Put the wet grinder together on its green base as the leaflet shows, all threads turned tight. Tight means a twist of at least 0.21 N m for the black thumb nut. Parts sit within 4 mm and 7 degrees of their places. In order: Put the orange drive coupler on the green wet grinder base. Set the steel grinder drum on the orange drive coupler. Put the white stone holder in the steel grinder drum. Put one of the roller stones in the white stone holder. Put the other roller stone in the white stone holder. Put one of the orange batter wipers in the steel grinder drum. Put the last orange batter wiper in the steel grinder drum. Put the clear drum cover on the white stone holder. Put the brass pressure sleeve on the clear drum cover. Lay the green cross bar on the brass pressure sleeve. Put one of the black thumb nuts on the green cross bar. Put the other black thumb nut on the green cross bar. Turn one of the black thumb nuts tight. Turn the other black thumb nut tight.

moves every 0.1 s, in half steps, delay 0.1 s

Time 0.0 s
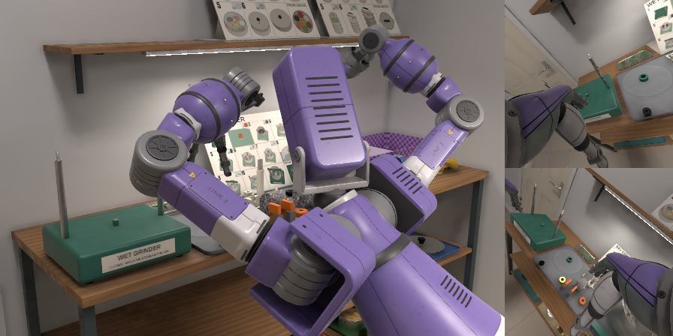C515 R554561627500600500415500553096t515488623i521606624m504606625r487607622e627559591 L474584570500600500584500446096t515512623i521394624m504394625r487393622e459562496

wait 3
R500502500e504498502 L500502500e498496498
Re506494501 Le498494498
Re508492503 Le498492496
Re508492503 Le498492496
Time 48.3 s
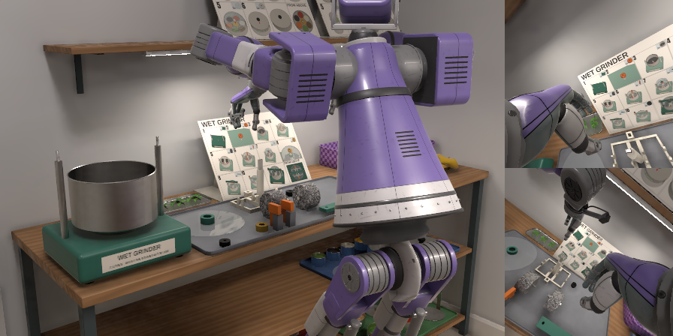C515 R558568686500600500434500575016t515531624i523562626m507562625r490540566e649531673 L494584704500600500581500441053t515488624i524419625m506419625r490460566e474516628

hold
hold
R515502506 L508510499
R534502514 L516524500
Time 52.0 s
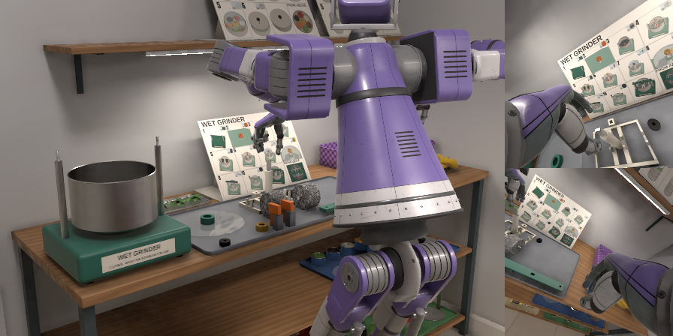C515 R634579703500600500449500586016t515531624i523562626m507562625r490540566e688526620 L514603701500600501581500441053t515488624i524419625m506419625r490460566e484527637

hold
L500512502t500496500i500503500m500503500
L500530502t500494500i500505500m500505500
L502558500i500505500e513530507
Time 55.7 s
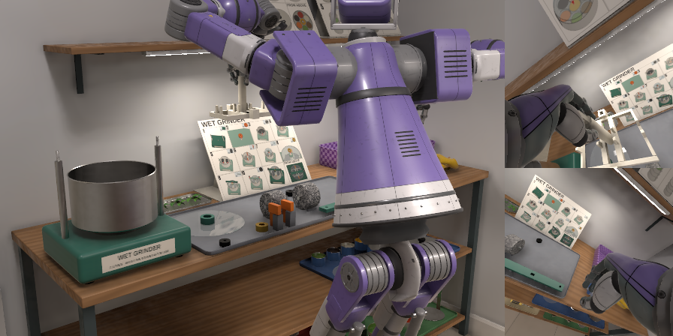C515 R634579703500600500449500586016t515531624i523562626m507562625r490540566e688526620 L489542677500600500572500431016t515470624i524439626m506439625r490457556e458499601

L432442433500504500500e464500414
L427448428e466510411
L425454426500502500500e467518407
L421464425498502500500e471526409
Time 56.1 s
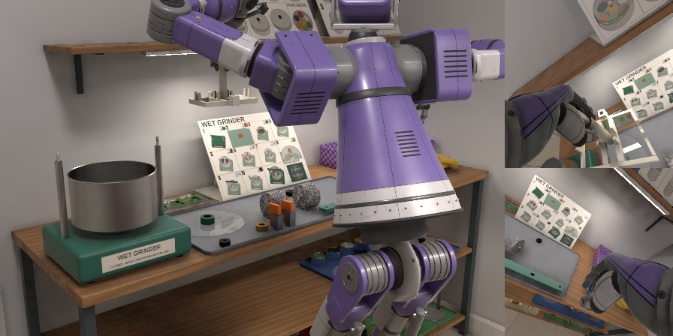C515 R634579703500600500449500586016t515531624i523562626m507562625r490540566e688526620 L473530660500600501570501429016t515470624i524439626m506439625r490457556e451501583

L423470424
L420476421498502500500
L420484421
L418490421
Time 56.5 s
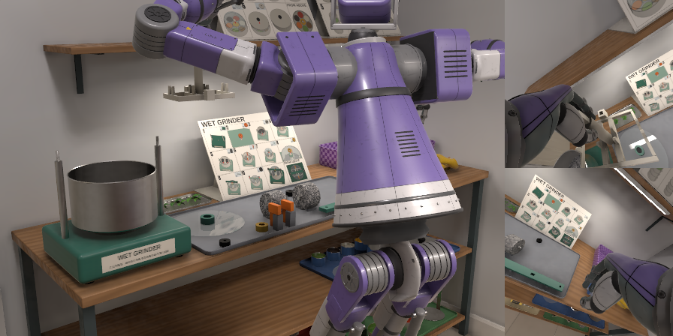C515 R634579703500600500449500586016t515531624i523562626m507562625r490540566e688526620 L456526644500600500569500428016t515470624i524439626m506439625r490457556e447509565

L416496421
L418502421
L418506421
L416514421500498500500
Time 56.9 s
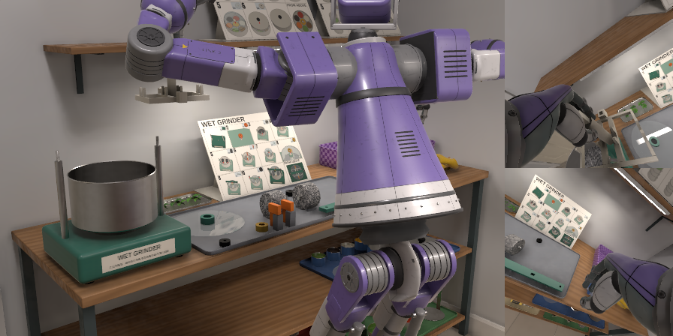C515 R634579703500600500449500586016t515531624i523562626m507562625r490540566e688526620 L440527628500600500569500428016t515470624i524439626m506439625r490457556e447520550

L419520423500496500500
L419528425
L423534428498494502500
L428546434498492500500
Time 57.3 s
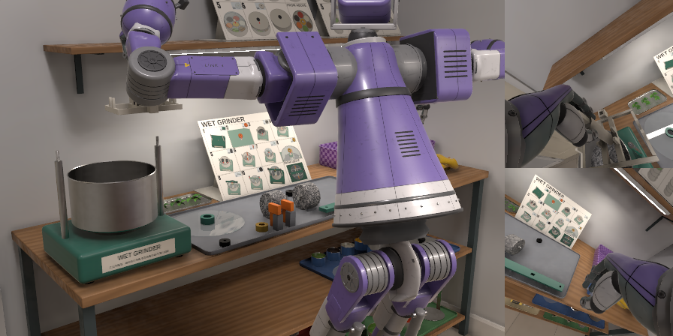C515 R634579703500600500449500586016t515531624i523562626m507562625r490540566e688526620 L423533613500600500572500430016t515470624i524439626m506439625r490457556e450530539

L432558437500490500500t500484495r500499500
L444574448500488500500
L455586459500484502500
L469594471500486502500
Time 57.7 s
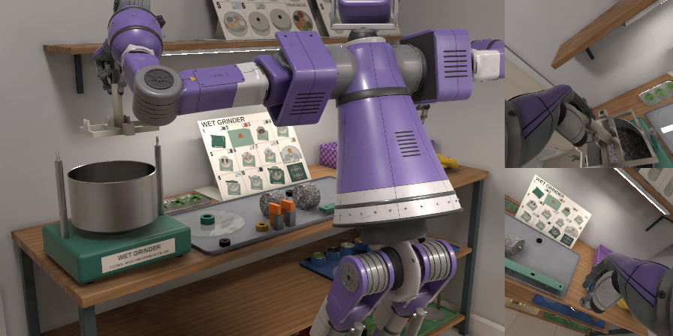C515 R634579703500600500449500586016t515531624i523562626m507562625r490540566e688526620 L413547603500600500577500436016t514470624i524439626m506439625r490456556e455538529

L478590480500488502500
L489570489e518522480
L496544496
L500518500500500500500
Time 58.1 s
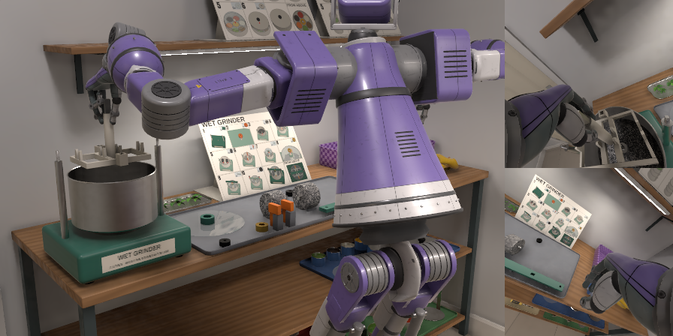C515 R634579703500600500449500586016t515531624i523562626m507562625r490540566e688526620 L410562601500600500580500440016t514470624i524439626m506439625r490456556e459543524

hold
hold
hold
hold
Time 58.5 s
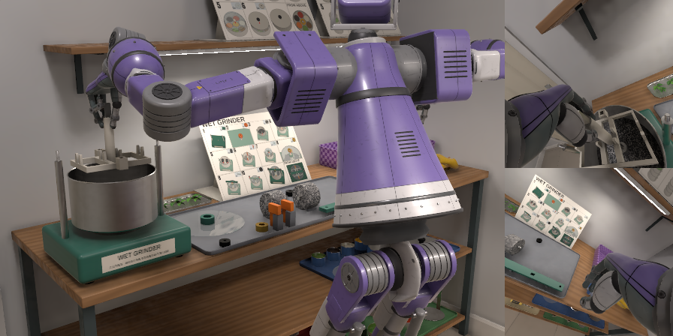C515 R634579703500600500449500586016t515531624i523562626m507562625r490540566e688526620 L410562601500600500580500440016t514470624i524439626m506439625r490456556e459543523

L502510500
L502520502500498500500
L502530500t502484495
L500532500500498500500
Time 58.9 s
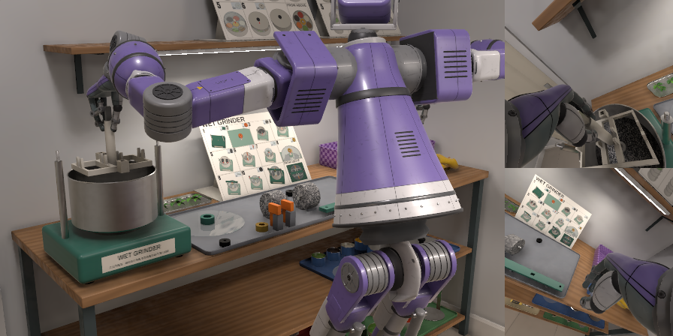C515 R634579703500600500449500586016t515531624i523562626m507562625r490540566e688526620 L410567601500600500581500441016t514470624i524439626m506439625r490456556e460543522

L500534500
L500534502
L500534500
L502534500e509512491
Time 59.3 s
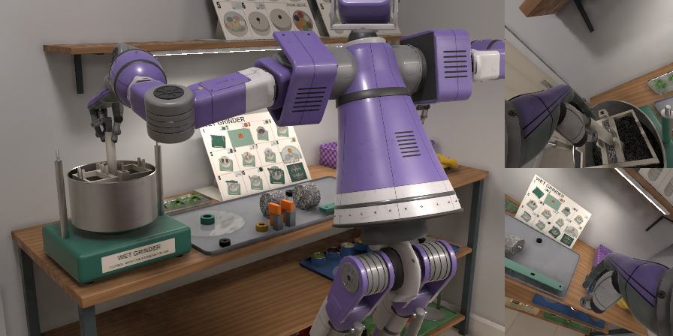C515 R634579703500600500449500586016t515531624i523562626m507562625r490540566e688526620 L410573601500600500581500441016t514470624i524439626m506439625r490456556e462544521

L502530500
L500522500
L500512500
L500502500
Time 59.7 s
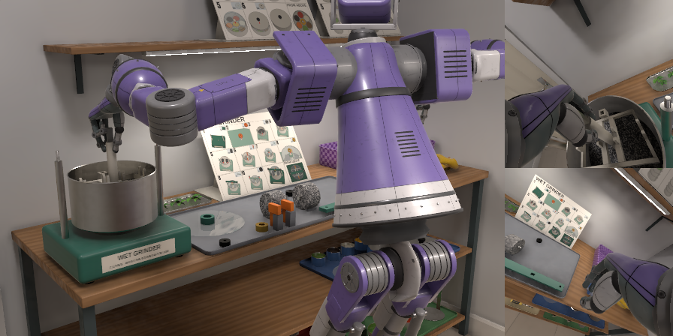C515 R634579703500600500449500586016t515531624i523562626m507562625r490540566e688526620 L410578601500600500581500441016t514470624i524439626m506439625r490456556e462545520

hold
hold
L500510500
L500522500
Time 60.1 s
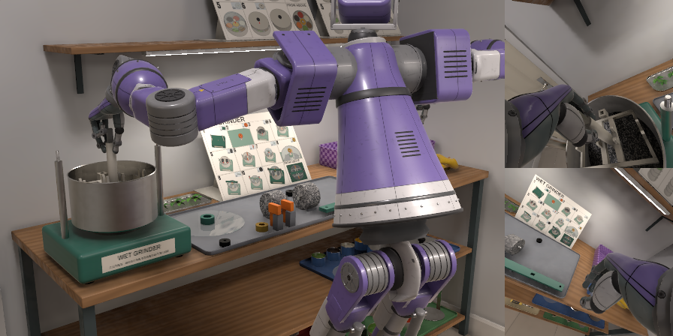C515 R634579703500600500449500586016t515531624i523562626m507562625r490540566e688526620 L410580601500600500581500441016t514470624i524439626m506439625r490456556e463545520

L500528498
L500528500
L500530500
L500530500e504512500
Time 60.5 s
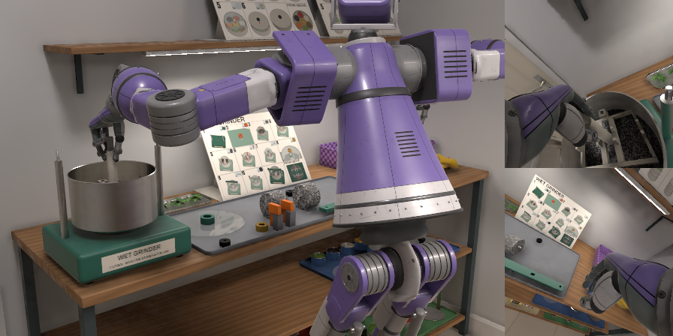C515 R634579703500600500449500586016t515531624i523562626m507562625r490540566e688526620 L410585601500600500581500441016t514470624i524439626m506439625r490456556e463545519

L500528500e504508498
L502522500e504506498
L502514500
hold
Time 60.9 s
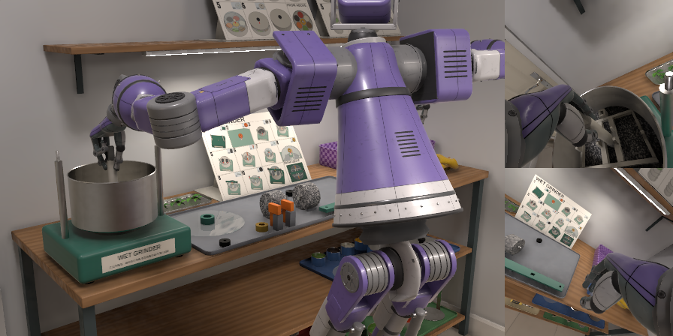C515 R634579703500600500449500586016t515531624i523562626m507562625r490540566e688526620 L410590601500600500581500441016t514471624i524439626m506439625r490456556e464547519

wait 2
Lt502488497i499507498m500506498
L500500500t501496499i500502499m500502499
Lt500501500i500499500m500499500
L500496500t500501500
L500486500t500501500i500498500m500498500
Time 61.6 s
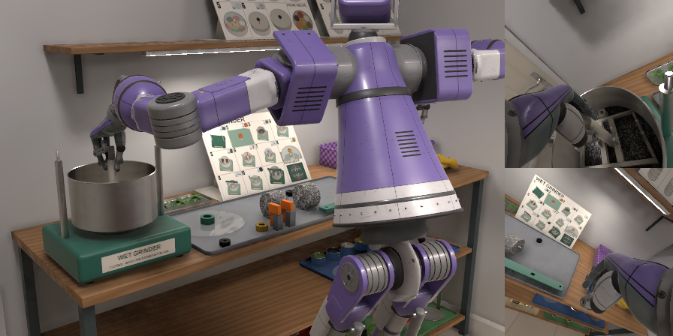C515 R634579703500600500449500586016t515531624i523562626m507562625r490540566e688526620 L411590601500600500581500441019t514473624i524438626m506438625r490456556e464547519

L500470500t500502500i500497500m500497500
L500446500t500505500i500493500m500493500r500501502
L502428502t501512500i500488500m500488500r500502505
L507434507t501515500i500484500m500484500r500501505e489494511
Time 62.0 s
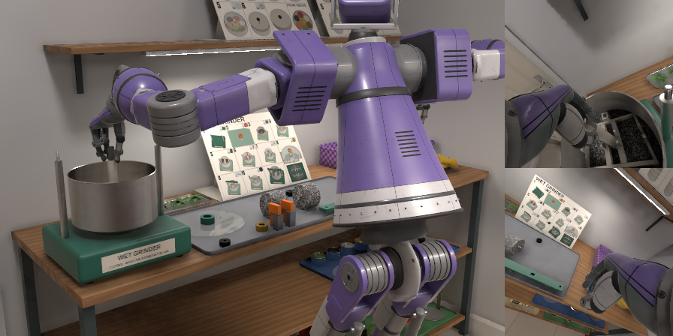C515 R634579703500600500449500586016t515531624i523562626m507562625r490540566e688526620 L411578601500600500581500441036t515480624i524429626m506429625r490458559e463545520

L516454516t501517500i500482500m500483500r500501505
L539474538500502500500t500517500i500482500m500482500r500501505
L563490559498504500500t500518500i500482500m500482500
L581500571498504500500t500517499i499486500m500483500r500501503e472480535
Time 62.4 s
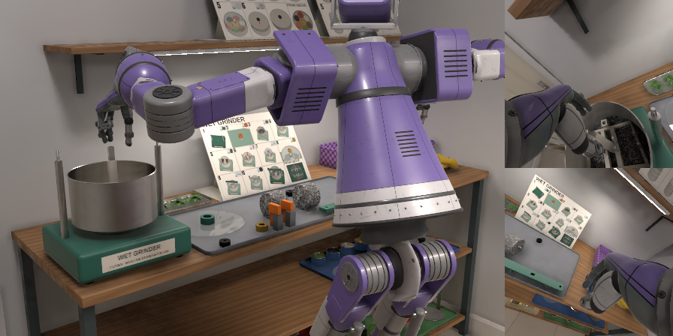C515 R634579703500600500449500586016t515531624i523562626m507562625r490540566e688526620 L418574608499600500580500440075t515499625i524409626m506409626r490459564e460543523

L587506577498504500500t500510500e467478546
L592510580498506500500i500495499
L590512578498506502500r500500501
L592516578
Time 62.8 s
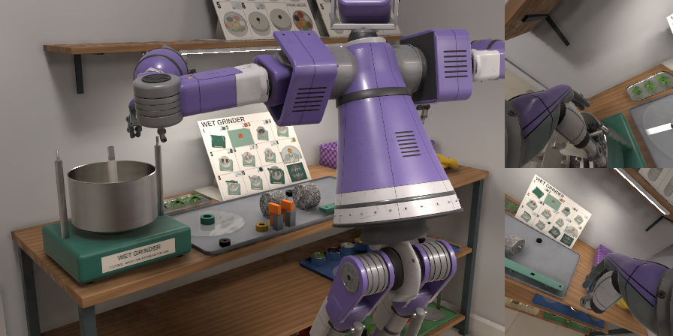C515 R634579703500600500449500586016t515531624i523562626m507562625r490540566e688526620 L438576626498600498578500437095t515509624i524399625m506398626r490460566e452536534

L591518576500506500500i500499500
L591518576498506500500
L591520574498506500500
L593522574498506500500e482454625
